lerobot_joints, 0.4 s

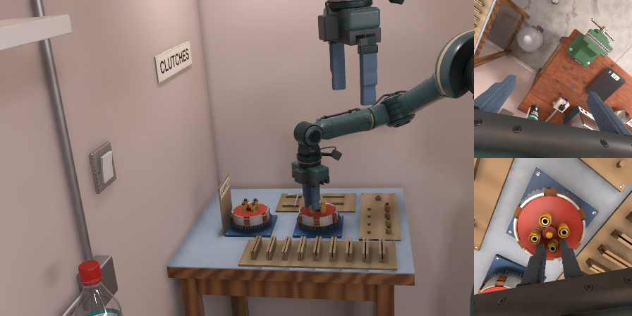R joints 17 59 -23 96 60 -90 -5, 409 -419 75, 0 0 -100, -38 93 0, 23. L joints 139 22 -127 58 -45 103 -154, 516 213 537, 0 0 -100, 0 100 0, 110. Torso joints 500. Base. Camera 823 1022 724, -14 -94 -31, -98 18 -9
{"right_j1.pos": 17.0, "right_j2.pos": 58.7, "right_j3.pos": -23.2, "right_j4.pos": 95.9, "right_j5.pos": 60.0, "right_j6.pos": -89.8, "right_j7.pos": -5.2, "right_grip.pos": 21, "left_j1.pos": 139.4, "left_j2.pos": 21.6, "left_j3.pos": -127.5, "left_j4.pos": 58.1, "left_j5.pos": -44.8, "left_j6.pos": 102.9, "left_j7.pos": -153.6, "left_grip.pos": 100, "t1.pos": 499.8, "forward.pos": 0.0, "left.pos": 0.0, "turn_left.pos": 0.0}

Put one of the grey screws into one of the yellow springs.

{"right_j1.pos": 17.0, "right_j2.pos": 59.0, "right_j3.pos": -23.0, "right_j4.pos": 96.3, "right_j5.pos": 60.2, "right_j6.pos": -90.0, "right_j7.pos": -5.1, "right_grip.pos": 27, "left_j1.pos": 139.4, "left_j2.pos": 21.6, "left_j3.pos": -127.5, "left_j4.pos": 58.2, "left_j5.pos": -44.8, "left_j6.pos": 102.9, "left_j7.pos": -153.6, "left_grip.pos": 100, "t1.pos": 499.9, "forward.pos": 0.0, "left.pos": 0.0, "turn_left.pos": 0.0}
